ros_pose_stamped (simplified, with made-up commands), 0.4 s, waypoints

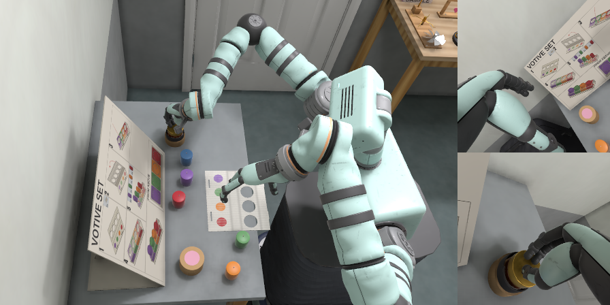R 545 -297 870, 1 2 -100, 55 -84 -1, 7, tips 11 32 101, 20 51 103, 5 53 103. L 432 133 1194, 0 0 -100, -100 0 0, 81, tips 13 10 103, 18 -89 104, 3 -90 105. Camera 610 512 1881, -18 -56 -81, -98 14 12
right_pose: {position: {x: 0.5454, y: -0.2975, z: 0.8700}, orientation: {x: -0.958, y: -0.285, z: -0.005, w: 0.007}}
right_gripper: {position: 0.0074}
right_thumb: {thumb_x: 0.0114, thumb_y: 0.0320, thumb_z: 0.1014}
right_index: {index_x: 0.0197, index_y: 0.0506, index_z: 0.1026}
right_middle: {middle_x: 0.0053, middle_y: 0.0534, middle_z: 0.1027}
left_pose: {position: {x: 0.4316, y: 0.1327, z: 1.1941}, orientation: {x: 0.707, y: -0.707, z: 0.000, w: 0.000}}
left_gripper: {position: 0.0806}
left_thumb: {thumb_x: 0.0127, thumb_y: 0.0103, thumb_z: 0.1033}
left_index: {index_x: 0.0178, index_y: -0.0890, index_z: 0.1043}
left_middle: {middle_x: 0.0034, middle_y: -0.0895, middle_z: 0.1052}

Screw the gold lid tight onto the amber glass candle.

right_pose: {position: {x: 0.5428, y: -0.2993, z: 0.8537}, orientation: {x: -0.989, y: -0.145, z: 0.005, w: 0.008}}
right_gripper: {position: 0.0213}
right_thumb: {thumb_x: 0.0124, thumb_y: 0.0227, thumb_z: 0.1043}
right_index: {index_x: 0.0197, index_y: 0.0567, index_z: 0.1046}
right_middle: {middle_x: 0.0051, middle_y: 0.0555, middle_z: 0.1046}
left_pose: {position: {x: 0.4340, y: 0.1311, z: 1.1935}, orientation: {x: 0.707, y: -0.707, z: -0.001, w: 0.000}}
